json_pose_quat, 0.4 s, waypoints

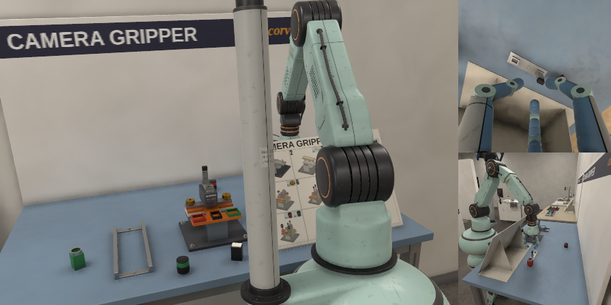R 477 -100 102, 0 0 -100, -1 -100 0, 42, tips 0 -29 146, 25 15 147, -25 14 147. Base. Camera -625 420 574, 92 -26 -30, -29 -96 -4
{"arm": {"position": [0.477, -0.100, 0.102], "rotation": [0.002, 1.000, -0.007, -0.002], "gripper": 0.042, "thumb": [0.000, -0.029, 0.146], "index": [0.025, 0.015, 0.147], "middle": [-0.025, 0.014, 0.147]}, "base": [0.000, 0.000, 0.000]}

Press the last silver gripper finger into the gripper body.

{"arm": {"position": [0.479, -0.110, 0.090], "rotation": [0.003, 1.000, -0.006, -0.001]}}
